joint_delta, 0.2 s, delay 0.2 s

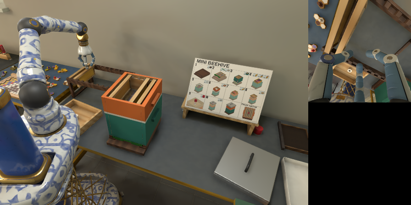R joints -23 54 -51 76 45 70 80, 620 -41 245, 2 6 -100, -37 -93 -6, 35, tips 0 -26 147, 22 13 146, -22 13 146. Torso joints 584. Base. Camera -601 -478 884, 78 -1 -62, -1 -100 0

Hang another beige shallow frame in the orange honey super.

R513587530376521507581499t500500500i500500500m500500500 B500500500
